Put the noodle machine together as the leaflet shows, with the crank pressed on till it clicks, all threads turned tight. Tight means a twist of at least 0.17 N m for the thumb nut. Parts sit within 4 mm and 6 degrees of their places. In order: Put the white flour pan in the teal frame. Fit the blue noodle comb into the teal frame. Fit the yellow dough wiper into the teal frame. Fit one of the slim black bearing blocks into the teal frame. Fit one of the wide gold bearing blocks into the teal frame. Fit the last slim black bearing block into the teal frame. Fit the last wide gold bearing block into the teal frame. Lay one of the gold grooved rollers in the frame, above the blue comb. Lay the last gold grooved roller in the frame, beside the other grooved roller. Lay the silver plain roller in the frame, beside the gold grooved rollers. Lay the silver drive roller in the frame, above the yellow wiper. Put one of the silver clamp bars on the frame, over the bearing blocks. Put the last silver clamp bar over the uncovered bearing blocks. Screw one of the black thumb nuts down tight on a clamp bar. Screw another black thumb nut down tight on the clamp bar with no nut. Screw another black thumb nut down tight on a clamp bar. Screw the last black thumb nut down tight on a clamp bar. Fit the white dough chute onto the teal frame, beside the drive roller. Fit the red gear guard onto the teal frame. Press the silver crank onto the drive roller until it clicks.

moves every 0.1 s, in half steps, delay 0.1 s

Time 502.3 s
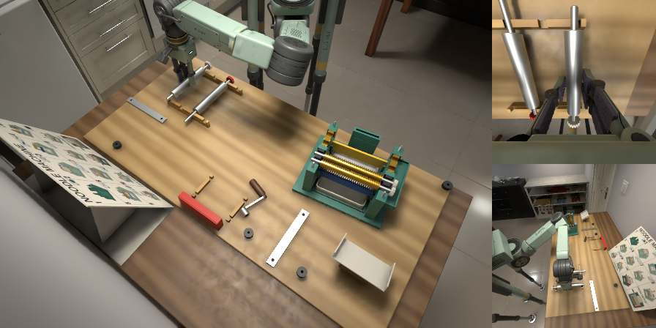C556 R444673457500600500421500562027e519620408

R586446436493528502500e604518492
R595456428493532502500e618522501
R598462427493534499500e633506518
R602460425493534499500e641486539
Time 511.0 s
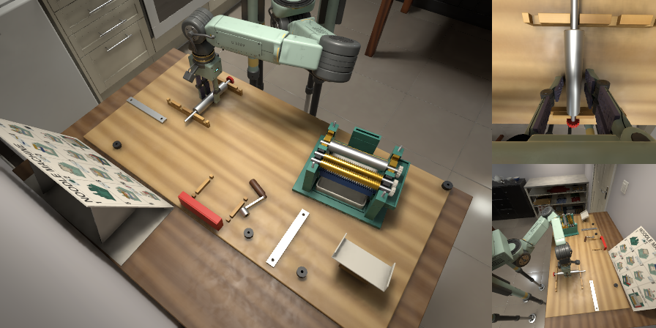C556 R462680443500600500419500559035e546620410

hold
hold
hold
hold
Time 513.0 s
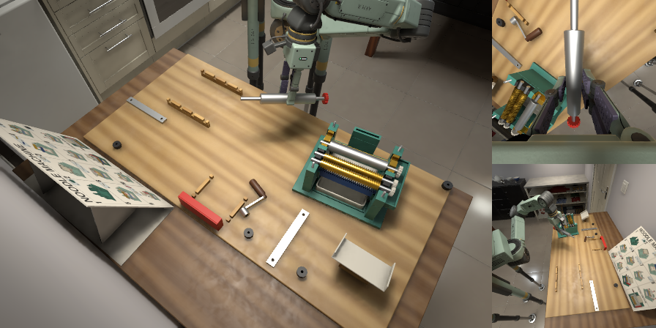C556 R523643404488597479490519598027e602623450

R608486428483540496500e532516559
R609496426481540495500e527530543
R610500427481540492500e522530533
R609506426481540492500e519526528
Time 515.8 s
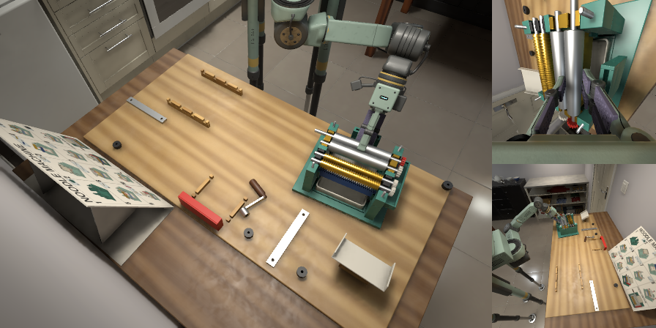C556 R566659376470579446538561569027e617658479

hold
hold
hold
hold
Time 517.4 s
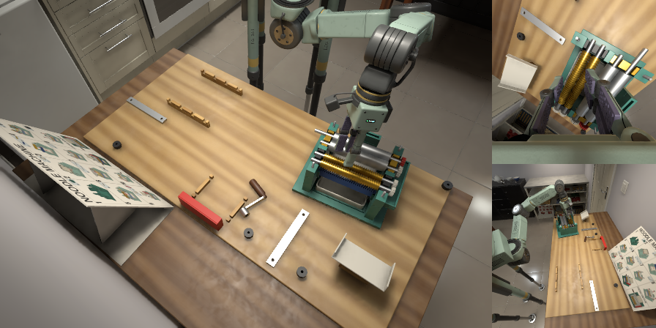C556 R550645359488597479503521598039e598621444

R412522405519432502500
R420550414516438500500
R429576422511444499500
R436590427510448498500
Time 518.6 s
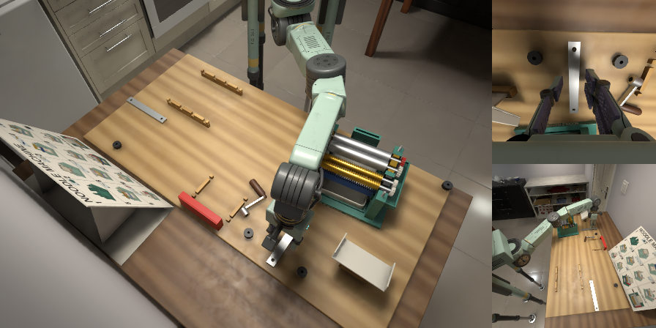C556 R514676321500600500419500558039e541631405

hold
hold
hold
R500518500
R502534501
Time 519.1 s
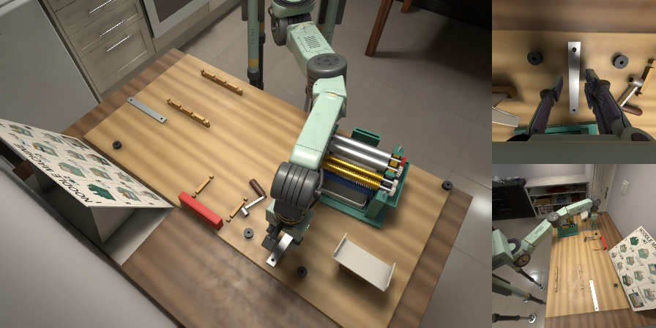C556 R514676321500600500419500558039e542631405

R502534501
R500522500
R499510502
hold
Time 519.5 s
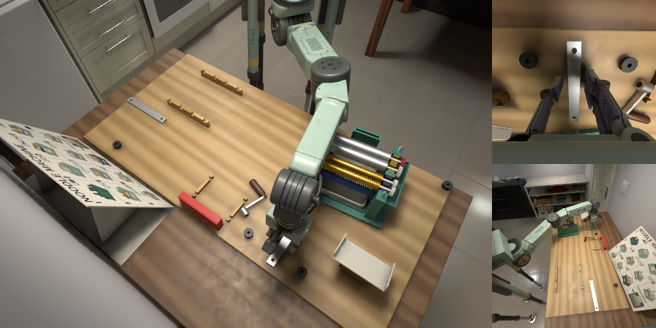C556 R514682321500600500419500559039e544634405

hold
R500500500500500500462
hold
hold
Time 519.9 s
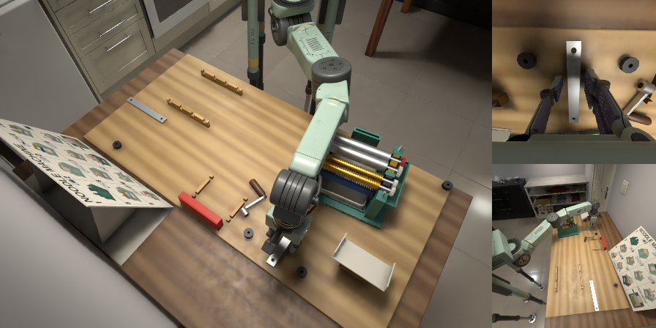C556 R514683321500600500419500558037e545634405

hold
hold
hold
hold
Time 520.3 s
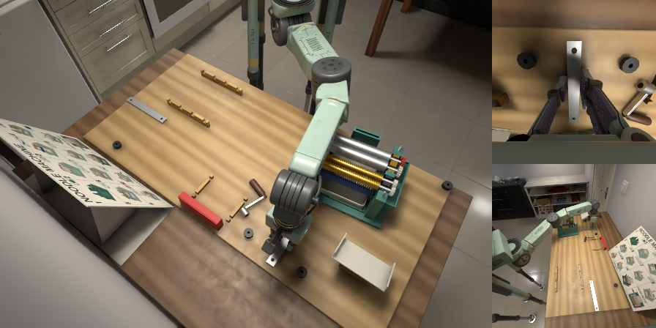C556 R514683321500600500419500558022e545634405

hold
hold
hold
R502476501
R503448505
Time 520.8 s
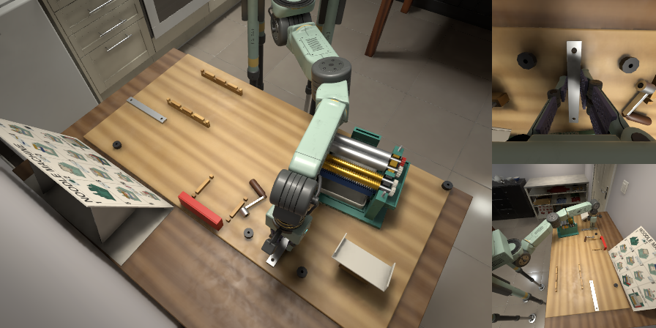C556 R514683321500600500419500559021e545634405

R507420513
R509408520500498500500
R511400524
R513398526501498498500
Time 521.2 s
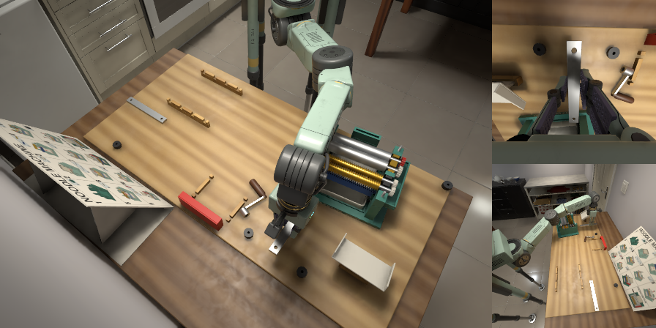C556 R516665324500600499418500558021e545626407

R514402530501498498500
R517414537500496500500
R528446554500496500500
R536484573502496501500
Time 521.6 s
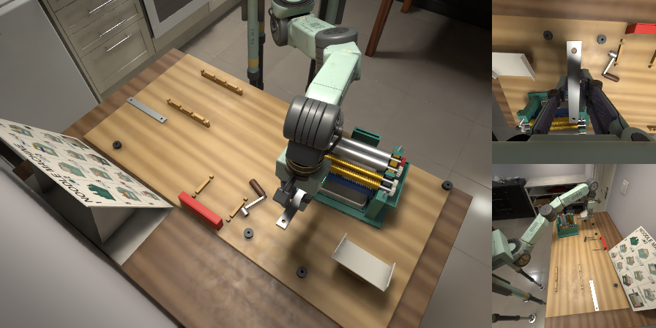C556 R519647330500600499417501556021e546616411

R543500587502494501500
R545500593503492500500
R545500596503492500500
R547502595503494500500
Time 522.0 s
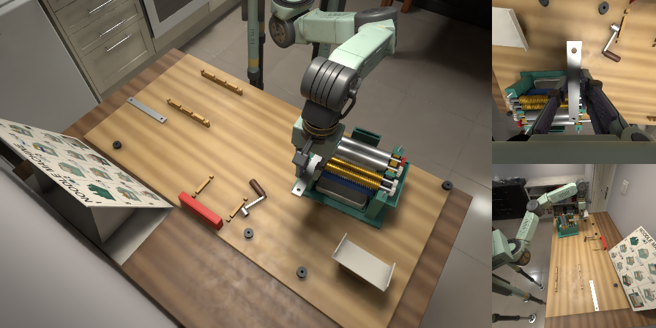C556 R528644350501600499415501552021e569611423

R543502587503494503500
R536502576503494503500
R524510553
R514520527
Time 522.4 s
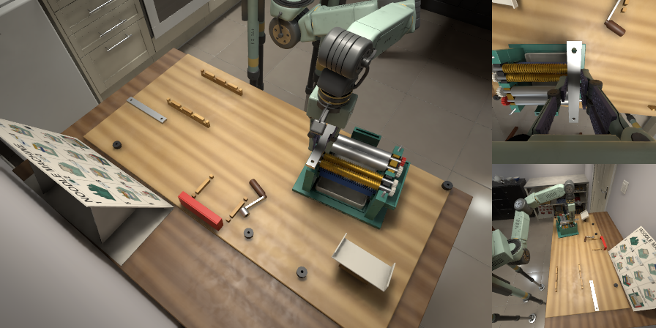C556 R537645368500600499412501548021e586609438

R504518508
hold
R500502500
hold
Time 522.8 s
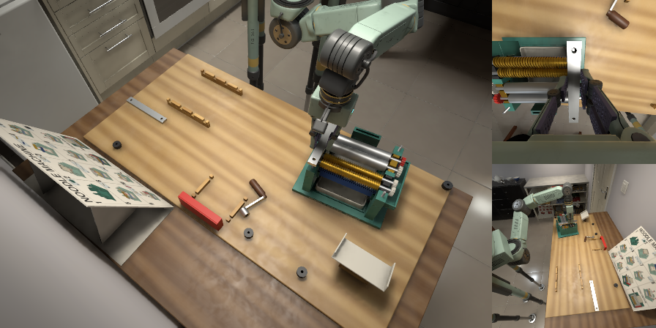C556 R538648370500600500412500548021e589611441

hold
hold
R500498500
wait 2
R500510500
R500518500
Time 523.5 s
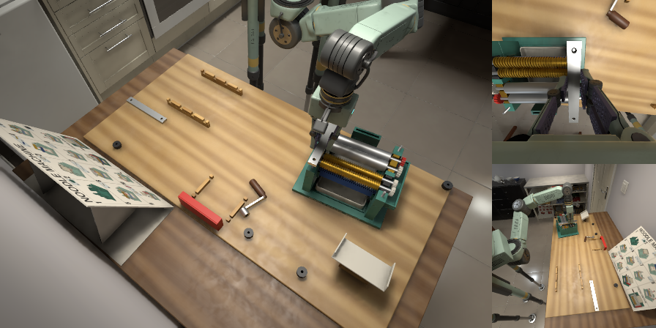C556 R538648370500600500412500548021e589611441

R500514500
hold
hold
R500514500
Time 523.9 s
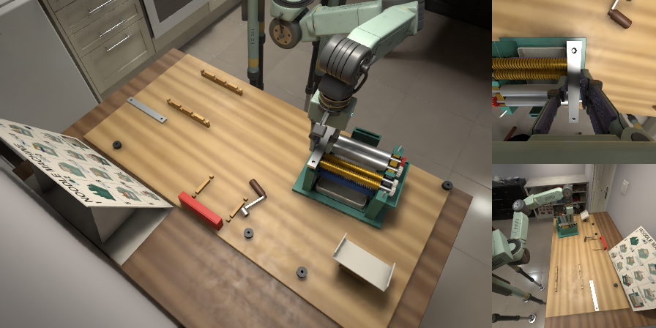C556 R538650370500600500412500548021e590612440

R500528500
R500522500
hold
hold
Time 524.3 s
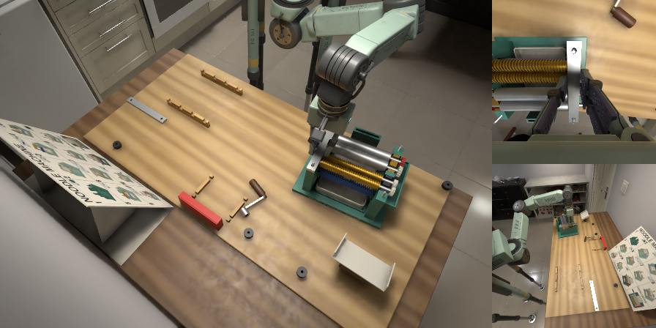C556 R538654370500600500412500548021e591613440

R500500500500500500510
R500500500500498500508
hold
R500500500500500500500
hold
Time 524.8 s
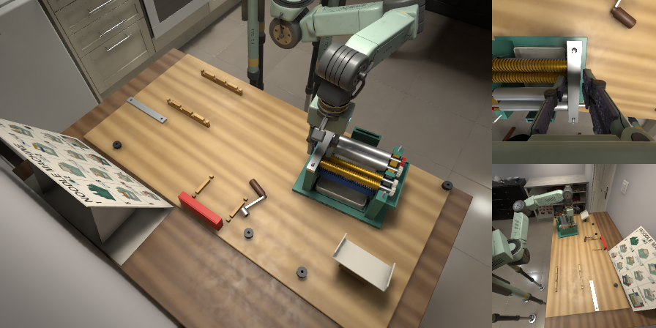C556 R538654370500600500412500548029e591613440

hold
R500474500
R492450504500504500508
R455456523500516500500
R418478541500530500500
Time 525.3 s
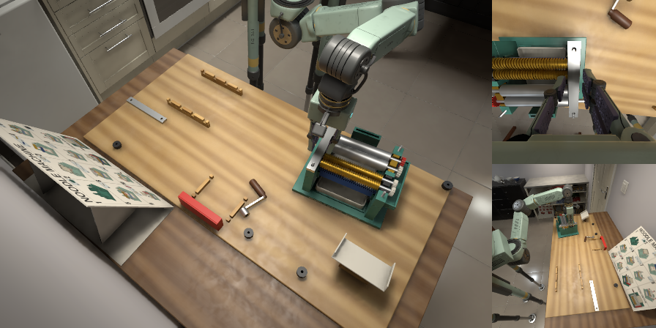C556 R537649370500600500413500549030e590611440

R395504554500538500500
R386518557500542500500
R384526560500542500500
R382528559500542500500
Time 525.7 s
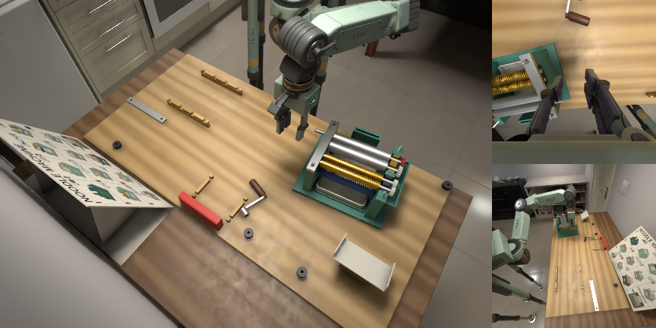C556 R517648381500600500428500570038e585609436

R385528559502542501500
R386528557502542501500e442534435
R382528559502544501500e430540428
R386528557502542501500e420520443
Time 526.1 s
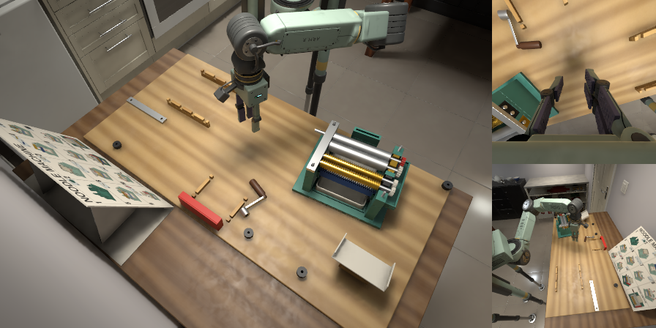C556 R491654394501600500454501589038e574612425

R387526560500542500500e414508453
R387526560499540502500e406506460
R382528559500542503500
R385528556502542501500
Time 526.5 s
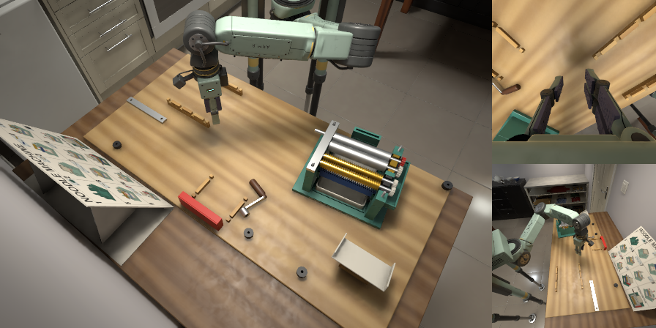C556 R466660407501600499484501599038e554615414

R388526556502540501500
R385526559500542503500
R385526559499542502500
R386526557499542502500
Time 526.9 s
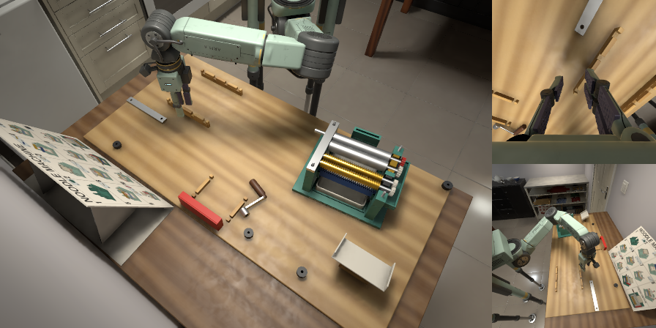C556 R441666420501600500516500599038e530617409

R388526556502540501500
R392526554502538501500
R405524547499534502500
R420520538499530502500
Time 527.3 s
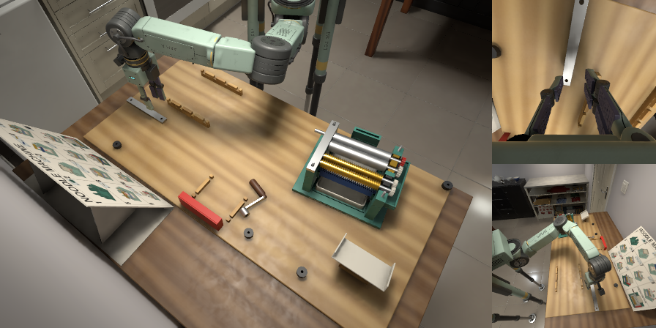C556 R417672432501600500545499589038e504621411

R448518522500520503500
R470516512500510503500
R487510503
hold
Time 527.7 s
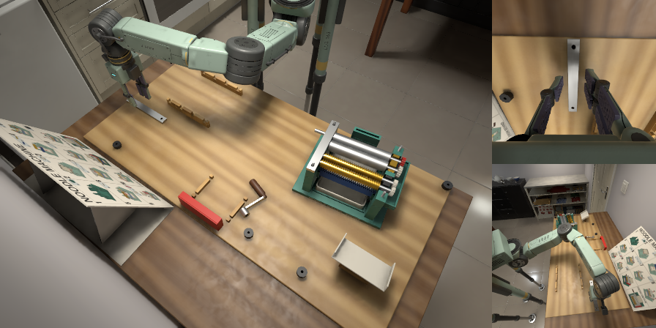C556 R404676439501600500559500581038e491624415

hold
hold
hold
R501518498500502500500
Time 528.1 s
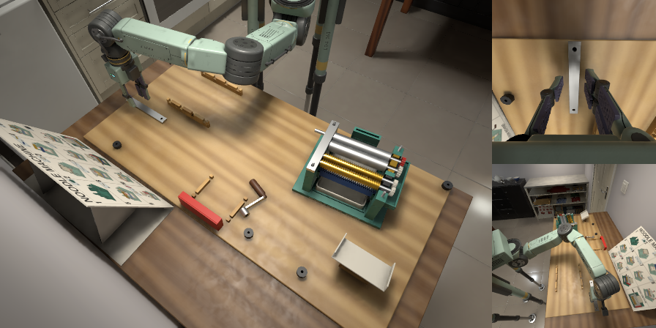C556 R404676439500600500559500581038e491624415

R503534500
R501534498
R500522500
R500510500
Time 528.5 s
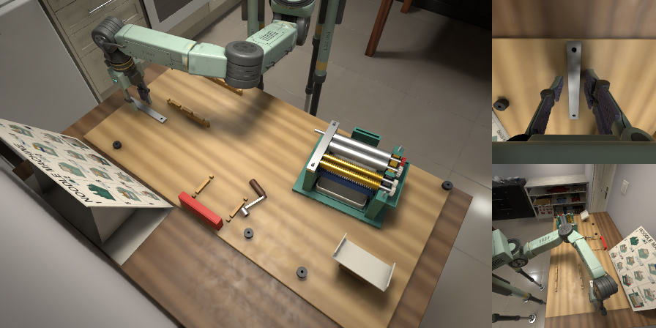C556 R404682438500600500560500580038e491627414

hold
hold
R500500500500500500462
hold
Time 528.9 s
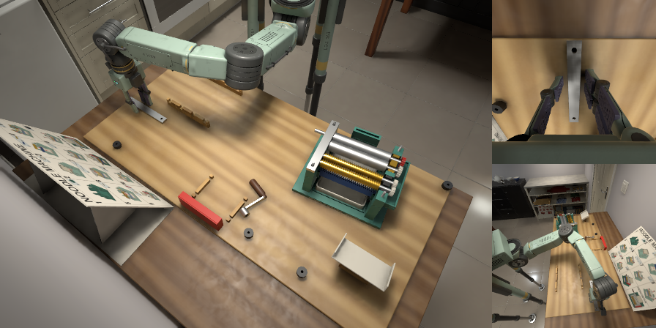C556 R404683438500600500560500580038e491627414

hold
hold
hold
hold
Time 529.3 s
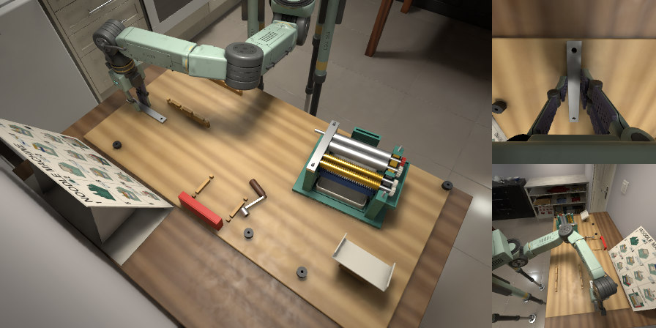C556 R404683438500600500560500580022e491627414

hold
hold
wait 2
R513480493500496500500
R531462484500490500500
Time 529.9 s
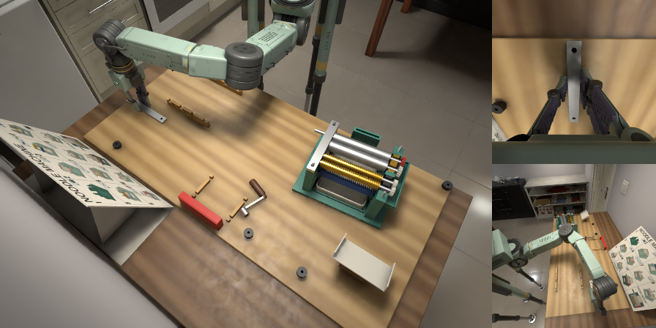C556 R404683438500600500560500580021e491627414

R562456468500482500500
R588460455500476500500
R604464445500470500500
R611466443501468498500
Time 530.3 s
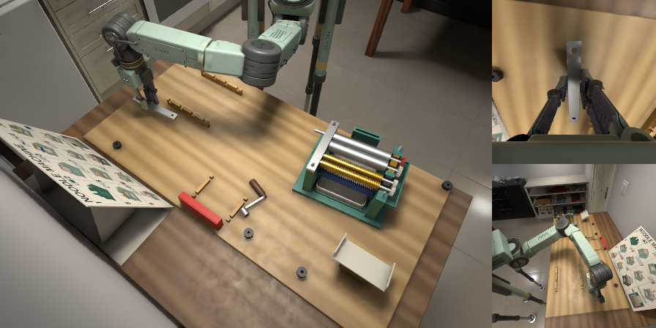C556 R416675432500600499549501587021e504622410

R612466442501468498500
R614466438501468498500
R612466442501468498500
R611468443500468497500
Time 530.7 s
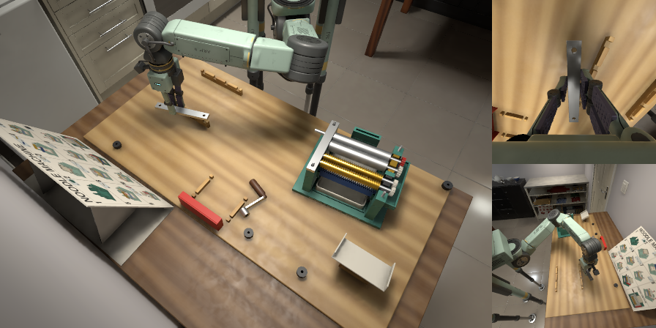C556 R438668421499600500530500595021e530618408

R614468443500468497500
R612466442500468497500
R612466442501468498500e594502530
R614466438501466498500
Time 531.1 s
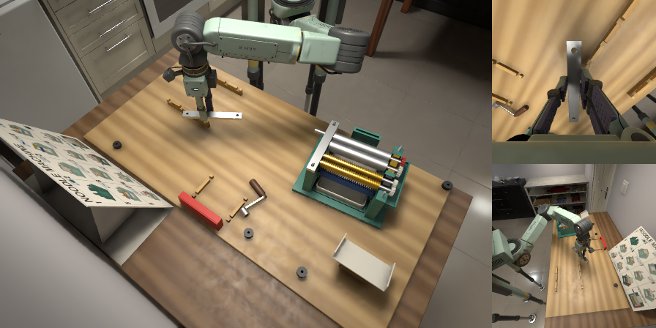C556 R465660407500600500504500600021e554616413

R612468442500468500500
R611468443498468499500
R611468443500468497500
R614466438500468497500
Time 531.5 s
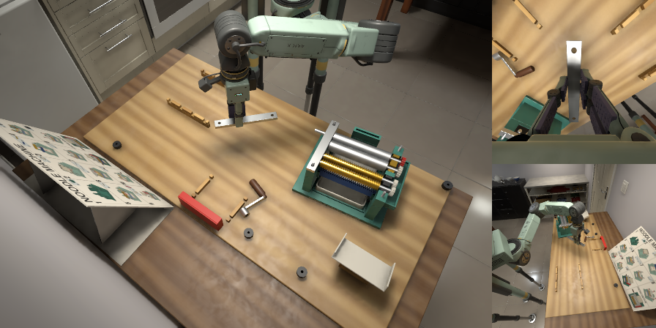C556 R486654396499600500482500598021e572617422

R612468442500468500500
R615468441500466500500
R612480442500468497500
R614490438500468497500
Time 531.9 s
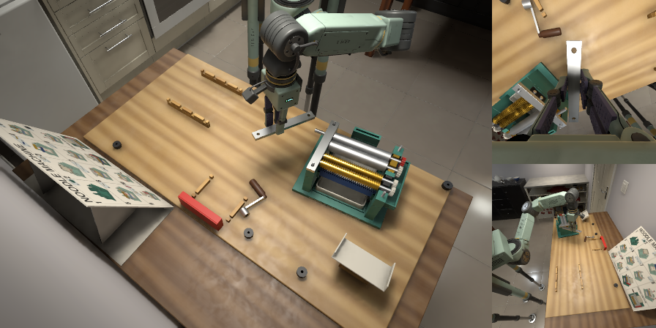C556 R514646382499600500456499590021e584616431

R616496437498466499500
R617500438498466499500
R616500440498468499500
R616500440498466499500
